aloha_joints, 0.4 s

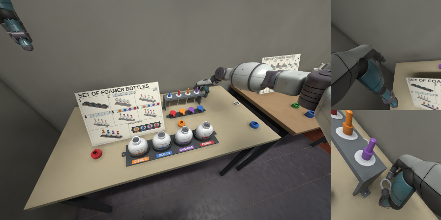R joints 112 56 -105 65 114 -37 -30, 882 -491 28, 0 -1 -100, 89 45 0, 19, tips 25 31 133, 26 84 135, 8 56 81. L joints -4 131 52 107 91 -83 79, 700 300 501, -2 0 -100, -85 -52 1, 119, tips 21 14 152, 30 -130 154, 6 -130 154. Torso joints 440. Base. Head -14 44. Camera 216 -20 579, 70 -18 -69, -25 -97 0
[-0.070, 2.289, 0.903, 1.868, 1.587, -1.454, 1.374, 1.00, 0.021, 0.014, 0.152, 0.030, -0.130, 0.154, 0.006, -0.130, 0.154, 1.960, 0.973, -1.840, 1.130, 1.992, -0.651, -0.521, 0.16, 0.025, 0.031, 0.133, 0.026, 0.084, 0.135, 0.008, 0.056, 0.081, 0.440, 0.000, 0.000, 0.000, -0.251, 0.761]

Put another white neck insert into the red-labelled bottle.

[-0.073, 2.289, 0.902, 1.869, 1.585, -1.452, 1.374, 1.00, 0.021, 0.014, 0.152, 0.030, -0.130, 0.154, 0.006, -0.130, 0.154, 2.005, 1.191, -1.843, 1.364, 1.988, -0.692, -0.602, 0.13, 0.025, 0.033, 0.132, 0.026, 0.082, 0.134, 0.008, 0.055, 0.081, 0.441, 0.000, 0.000, 0.000, -0.251, 0.761]
